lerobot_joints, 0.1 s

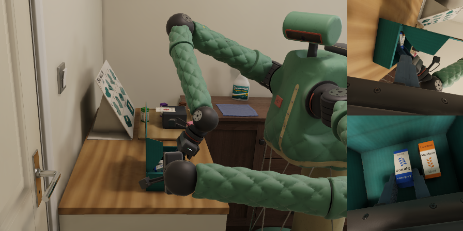R joints 117 1 -119 105 -101 70 -61, 702 200 40, 52 -11 -85, -21 -98 0, 28. L joints 76 68 -75 93 151 -73 9, 764 376 124, -8 -93 -37, -3 -37 93, 0. Torso joints 542. Camera 1034 1337 647, -27 -90 -33, -96 27 4
{"right_j1.pos": 117.4, "right_j2.pos": 0.5, "right_j3.pos": -118.7, "right_j4.pos": 105.3, "right_j5.pos": -101.2, "right_j6.pos": 69.7, "right_j7.pos": -61.5, "right_grip.pos": 25, "left_j1.pos": 76.4, "left_j2.pos": 68.2, "left_j3.pos": -75.4, "left_j4.pos": 92.8, "left_j5.pos": 151.3, "left_j6.pos": -72.9, "left_j7.pos": 9.2, "left_grip.pos": 0, "t1.pos": 541.7}

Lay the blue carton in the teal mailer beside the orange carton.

{"right_j1.pos": 116.3, "right_j2.pos": 0.2, "right_j3.pos": -119.3, "right_j4.pos": 105.4, "right_j5.pos": -102.1, "right_j6.pos": 69.4, "right_j7.pos": -60.5, "right_grip.pos": 24, "left_j1.pos": 76.4, "left_j2.pos": 68.1, "left_j3.pos": -75.4, "left_j4.pos": 92.8, "left_j5.pos": 151.3, "left_j6.pos": -72.9, "left_j7.pos": 9.2, "left_grip.pos": 0, "t1.pos": 541.5}
